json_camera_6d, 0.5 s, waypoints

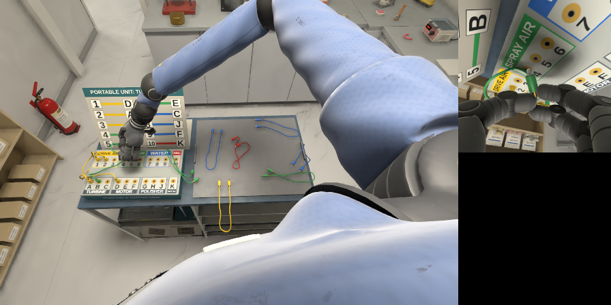R -439 7 900, -56 62 55, 46 79 -41, 0, tips 0 -9 160, 15 12 160, -15 4 160. Base. Head -25 58. Camera 899, 0 -52 -85
{"arm": {"position": [-0.439, 0.007, 0.900], "rotation": [0.689, -0.019, 0.725, 0.456, 0.788, -0.413], "gripper": 0.000, "thumb": [0.000, -0.009, 0.160], "index": [0.015, 0.012, 0.160], "middle": [-0.015, 0.004, 0.160]}, "base": [0.000, 0.000, 0.000], "head": [-0.441, 1.017]}

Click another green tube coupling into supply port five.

{"arm": {"position": [-0.426, 0.014, 0.901], "rotation": [0.414, -0.546, 0.729, 0.867, 0.480, -0.133], "gripper": 0.000, "thumb": [0.000, -0.005, 0.157], "index": [0.015, 0.008, 0.158], "middle": [-0.015, 0.000, 0.158]}, "base": [0.000, 0.000, 0.000], "head": [-0.439, 1.017]}
